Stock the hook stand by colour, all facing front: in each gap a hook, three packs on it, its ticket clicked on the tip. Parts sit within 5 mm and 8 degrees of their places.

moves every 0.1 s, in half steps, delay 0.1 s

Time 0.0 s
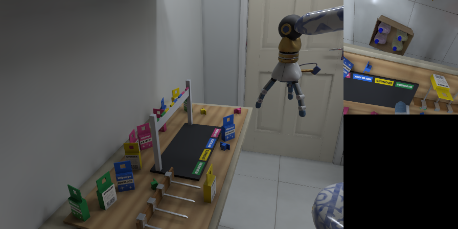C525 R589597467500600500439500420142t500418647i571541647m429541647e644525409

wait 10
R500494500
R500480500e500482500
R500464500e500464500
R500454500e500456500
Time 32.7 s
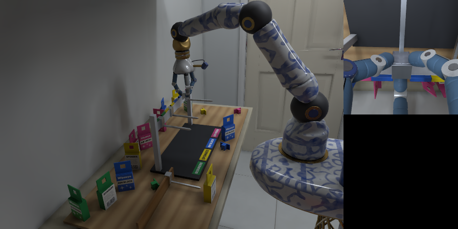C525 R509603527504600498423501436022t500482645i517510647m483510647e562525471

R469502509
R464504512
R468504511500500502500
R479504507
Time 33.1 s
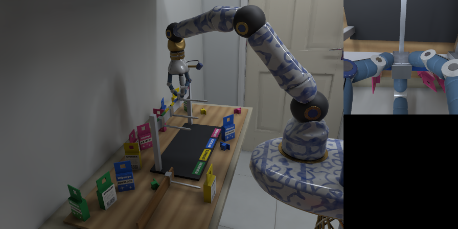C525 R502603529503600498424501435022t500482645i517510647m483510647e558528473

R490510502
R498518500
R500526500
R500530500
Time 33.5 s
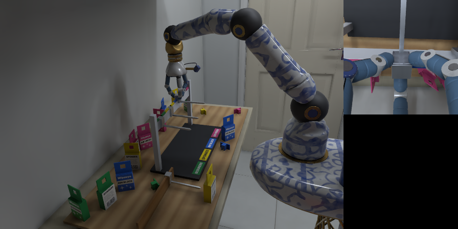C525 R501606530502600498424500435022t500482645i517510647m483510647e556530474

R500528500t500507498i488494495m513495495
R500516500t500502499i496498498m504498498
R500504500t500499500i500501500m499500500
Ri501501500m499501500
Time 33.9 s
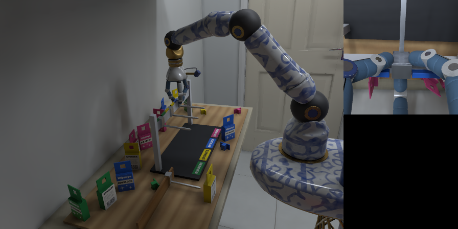C525 R501611530502600498424500435023t500481646i518510647m482510647e555531475

Rt500498500i501501500m499501500
Rt500498500i502501500m498502500
Rt500494500i505503500m494503500
Rt500494500i505504499
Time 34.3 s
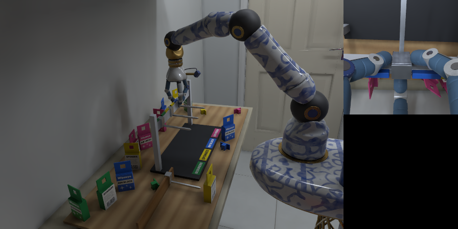C525 R500611530502600498424500435028t500479646i520511647m480511647e555531475

Ri504503500m496502500
hold
Rt500499500
Rt500499501
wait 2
R500480500
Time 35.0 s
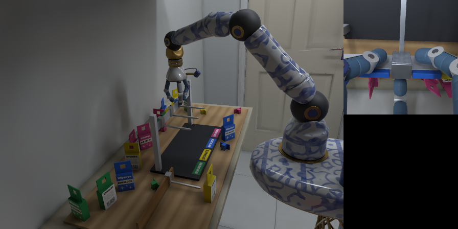C525 R500611530502600498424500435040t500472647i524514647m475513647e555531475

R500460500t500498500i502501500m499502500
R501446494
R502442483
R504456460e519480473
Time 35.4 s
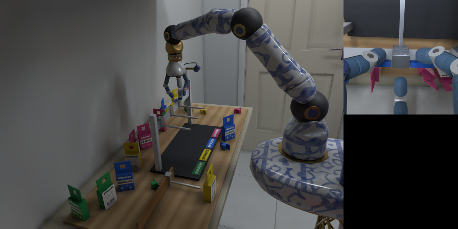C525 R500604529502600498424500435042t500471647i526515647m475515647e557529474

R507476437e526474459
R507492410500500502500e541468452
R509502392e550466450
R509510383
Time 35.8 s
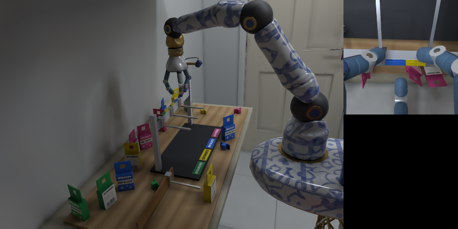C525 R501597516501600498424500435044t500470647i526515647m474515647e563524466

R505516382500502500500
R503520383500502502500
R503524383500502502500
R499532385502502500500
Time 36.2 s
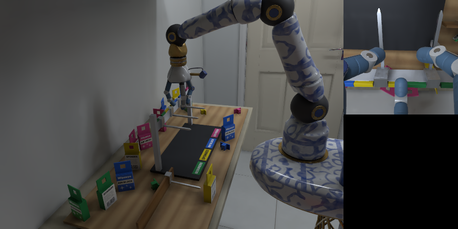C525 R502601491500600499423499436044t500470647i526515647m474515647e574518458

R492542389502502500500
R484556399500502500500
R474570411500502500500
R465584432e444530461
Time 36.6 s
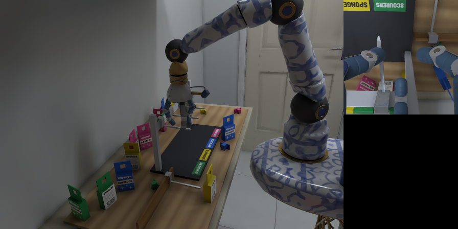C525 R501610467500600501422501437044t500470647i526515647m474515647e575518451

R456594450e432540462
R455592465496500501500e432544472
R458582477
R468560485
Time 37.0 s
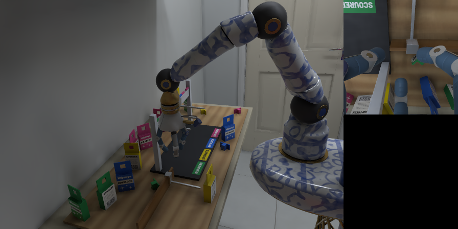C525 R492630454501600501422501438044t500470647i526515647m474515647e561526444

R478540493
R489518496
R496506501
hold
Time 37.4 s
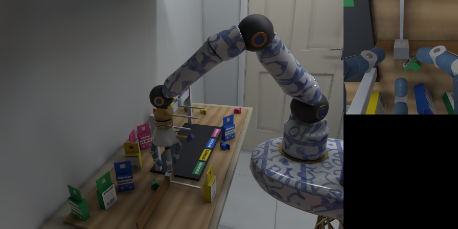C525 R487639452500600500422500438044t500470647i526515647m474515647e554532442

hold
hold
hold
R502522500
R502546498500502500500t500504500i497498500m503498500
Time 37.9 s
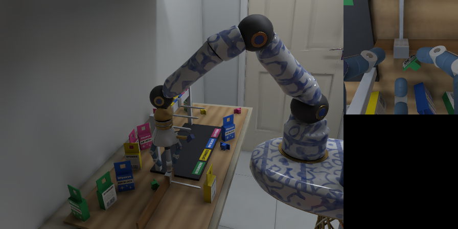C525 R487639452500600500422500438044t500470647i526515647m474515647e554532442

R500552500t500506500i495497500m505496500
R500544500t500506500
R502526500t500506500i495497500m505497500
Rt500506500i495497500m506497500
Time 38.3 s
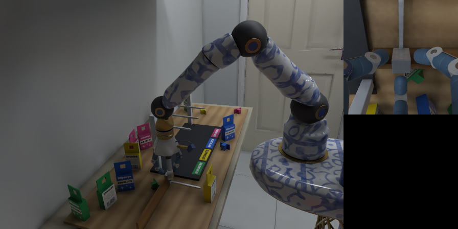C525 R487649452500600500421500439034t500476647i522513647m478512647e550536441

Rt500506500i495497500m506497500
Rt500506499i495497499m506497499
Rt500503499m504498498
Rt500506497i491495496m509495495
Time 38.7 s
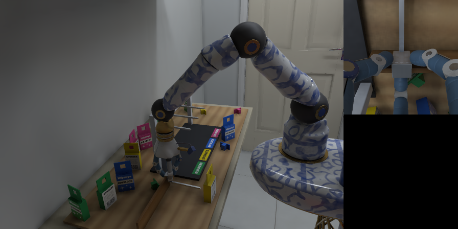C525 R487650452500600500421500438024t500481647i519511647m483510648e549536441

Rt500510495i486492493m514492492
Rt500512495i485491492m515491492
Rt500511495
Rt500509496i487493494m512492494
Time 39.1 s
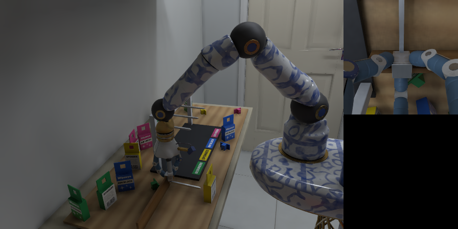C525 R487650452500600500421500438022t500482647i518510647m483510647e549536441

R500496500t500507497i490495495m510493495
R500484500
R500466500
R500446500m511494495
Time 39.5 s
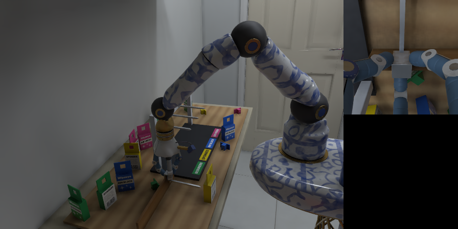C525 R487648452500600500421500438023t500482647i518510647m483510647e550535441

R500436500
R500444500t500509496i488493494m512493494
R500462500t500510495i487493493m513493493
R500480500t500511495i486492493m515492493
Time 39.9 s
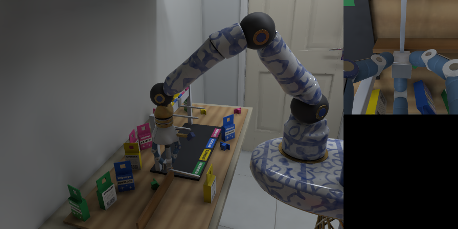C525 R487636452500600500421500438023t500482647i517510647m483509647e555530443

Rm515492492
hold
hold
R508482508500498500500
R520460518500496500500
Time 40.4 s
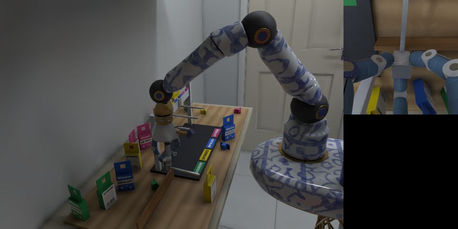C525 R487635452500600500421500438022t500482646i517510646m483509647e556530443

R533434530500494500500e548464514
R544414540500494500500e562458519
R549404553500494500500
R548406569
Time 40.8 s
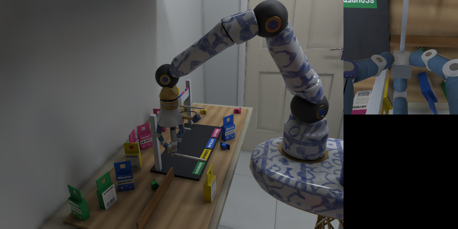C525 R494622457499600500424499435022t500482646i517510646m483509647e566522446

R542418587502498498500
R535434603501498496500i486491493m515494493
R530454616499498496500
R528472625
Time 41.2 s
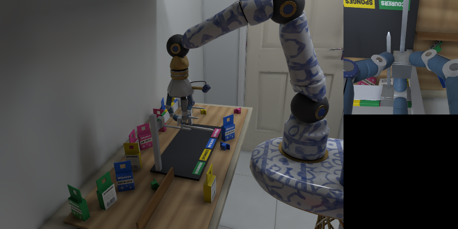C525 R503604475500600500425500434022t500482646i517510646m483509647e578517454

R526486627
R524494628502500498500
R524500628
R524502628500502498500e456522534
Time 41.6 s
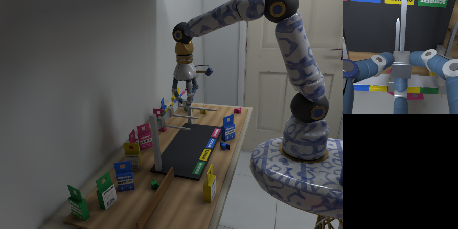C525 R509600503501600499425500433022t500482646i518510647m484510647e575517461

R524504628
R521508624502500498500
R520510618
R517510607
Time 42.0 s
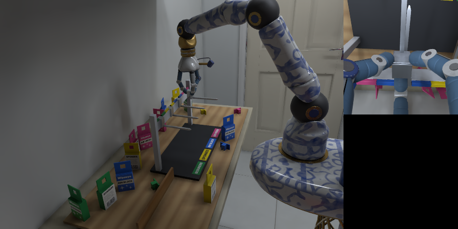C525 R514601530502600498425501434022t500482646i518510647m484510647e565523471

R511506579
R507504552
R503502524
R502500508
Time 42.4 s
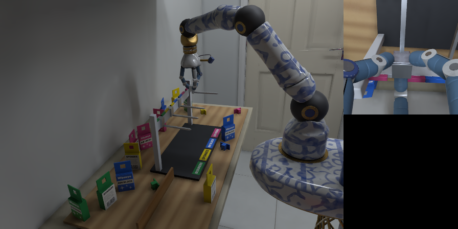C525 R517603548503600499425501434022t500482646i518510647m484510647e560529482

hold
hold
R484500503500502500500
R469500509500504498500
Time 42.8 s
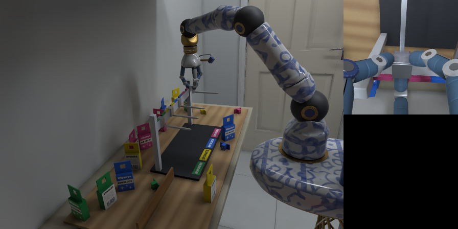C525 R517603550502600499425501434022t500482646i518510647m484510647e560529483

R462502513500504498500
R466502512
R479506507
R491510504
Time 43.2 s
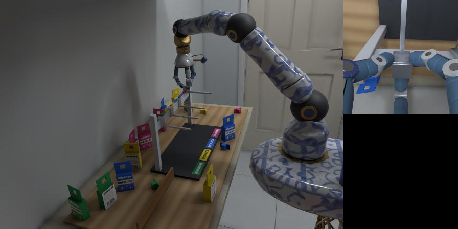C525 R510603552504600499424502435022t500482646i518510647m484510647e555535486

R498518502
R500526500
R500530500
R500526500t500508497i489494495m511495495
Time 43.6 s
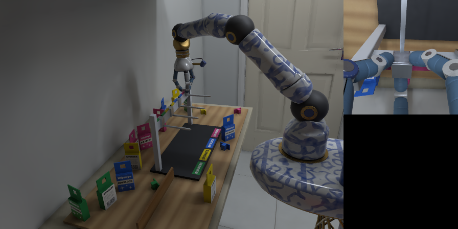C525 R509608552503600499424502435022t500482646i518510647m484510647e554536487

R500516500t500503499i496498499m504498499
Rt500499500i501500500m499500500
Rt500499500i501501500m499501500
Rt500498500i501501500m498501500
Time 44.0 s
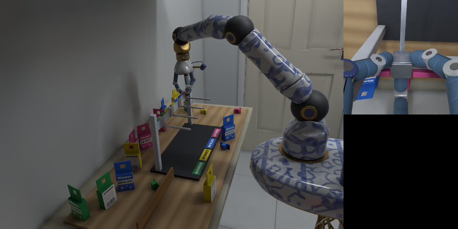C525 R509610552503600499424502435025t500481647i519510647m482510647e554537487

Rt500498500i501501500m498501500
Rt500494500i504503500m495503500
Rt500493500i505504500m494503500
Ri504503500
